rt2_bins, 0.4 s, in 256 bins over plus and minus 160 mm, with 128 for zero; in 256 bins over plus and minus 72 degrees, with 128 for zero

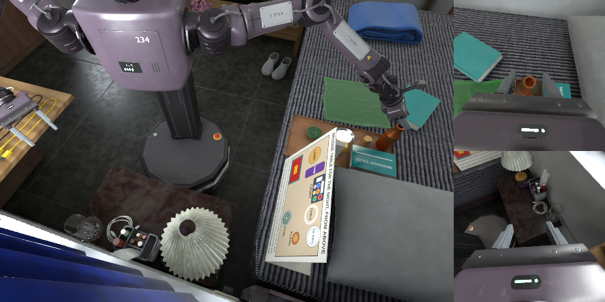R 307 -324 356, 40 58 -71, 82 -57 0, 70. L 117 945 246, 19 72 -67, 97 -25 0, 57. Base. Camera 717 295 973, -51 -3 -86, -4 100 -1

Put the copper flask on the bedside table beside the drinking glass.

0 128 128 128 128 128 128 94 129 126 100 128 128 128 123 128 128 128
